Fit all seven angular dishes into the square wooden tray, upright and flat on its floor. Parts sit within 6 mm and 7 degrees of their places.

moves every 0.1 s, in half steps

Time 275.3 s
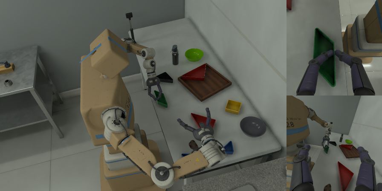C547 R533745443474507596595487527126t500426646i500574647e492734364 L486813538512581443402500479000t500509646i500492647e440755617

L503448501500498500500t500490495i500517491
L508432505500498500500t500481489i500531481
L527426514501496497500t500475484i500539472e522456510
L551430528501492495500e526450508
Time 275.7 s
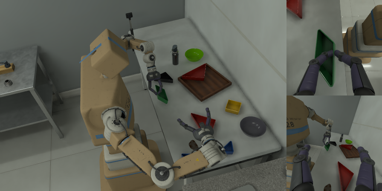C547 R533745443474507596595487527126t500426646i500574647e492734364 L489799540514581443403501477000t500507645i500494646e443748618

L574446538501488495500e525460504
L584466543500486493500e525468499
L590482546502484492500e525480495
L594492549504482491500
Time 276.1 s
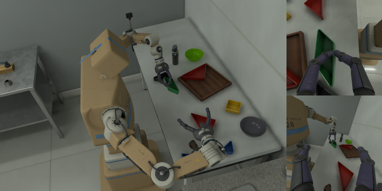C547 R533745443474507596595487527126t500426646i500574647e492735364 L507792549524581446406506467000t500506645i500494646e448741619

L590502546504484491500
L590510546504484491500
L588516546504484491500
L583520541505484492500
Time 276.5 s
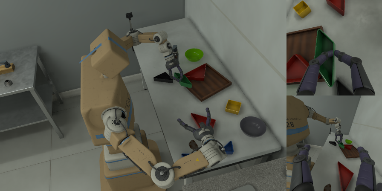C547 R533745443474507596595487527126t500426646i500574647e492735364 L528794559534580451411511457000t500506645i500494646e455742615

L570522535505486492500
L551522528505490492500
L532518518504492495500
L511508507
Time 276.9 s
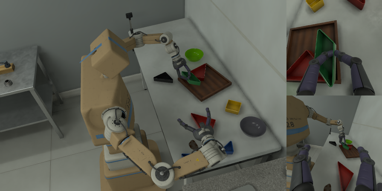C547 R533745443474507596595487527126t500426646i500574647e492735364 L540798566540580456415516450000t500506645i500494646e460743611

hold
L497498499
hold
L498498501501498497500
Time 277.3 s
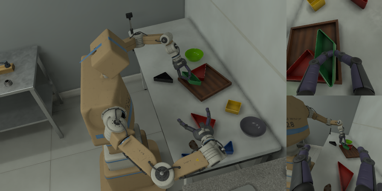C547 R533745443474507596595487527126t500426646i500574647e492735364 L541799566541580456415516450000t500506645i500494646e460743611

L497498499501496495500
L499498498501492495500
L499496498501490495500
L497500499501494495500
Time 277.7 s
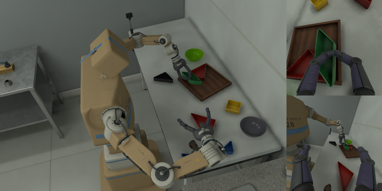C547 R533745443474507596595487527126t500426646i500574647e492735364 L541799565546579460418520446000t500506645i500494646e458745612

L497506499
L498516501
L498524501
L497528499
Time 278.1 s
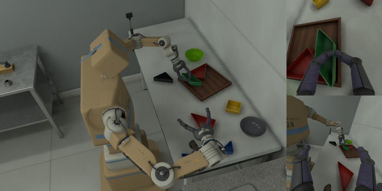C547 R533745443474507596595487527126t500426646i500574647e492735364 L541803566547579460419521445000t500506645i500494646e457747612

L497532499
L497530499
L496522500
L497514502
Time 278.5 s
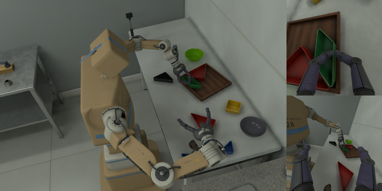C547 R533745443474507596595487527126t500426646i500574647e492735364 L541810565547579460419521445000t500506645i500494646e456750611

hold
hold
Lt500483491i500530481
L497498499t500494497i500511495
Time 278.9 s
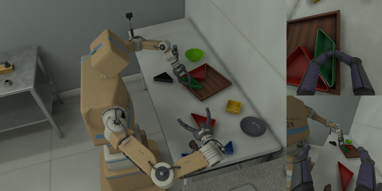C547 R533745443474507596595487527126t500426646i500574647e492735364 L541810566547578460419521445000t500506645i500493646e456750611

Lt500501500i500499500
Lt500503500i500497500
Lt500505500i500496500
Lt500508501i500494500
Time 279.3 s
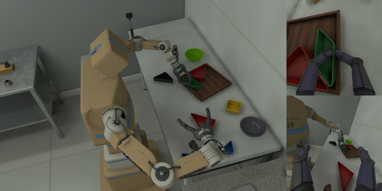C547 R533745443474507596595487527126t500426646i500574647e492735364 L541810566547578460419521445002t500508644i500490647e456750611

Lt500510502i500495500
Lt500510502
Lt500510503i500499500
hold
Lt500508503
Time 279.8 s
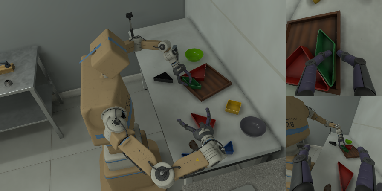C547 R533745443474507596595487527126t500426646i500574647e492735364 L541810566548578460419521445014t500515645i500485647e456750611

Lt500508503
Lt500509503
R494498501t500505500i500494500 L497500499
R486502504495494499500t500512500i500488500 L496484500
R478506506486488497500t500511500i500489500 L494464501
R468510509481482495500t500509499i500490499 L493438509498496501500t500496500
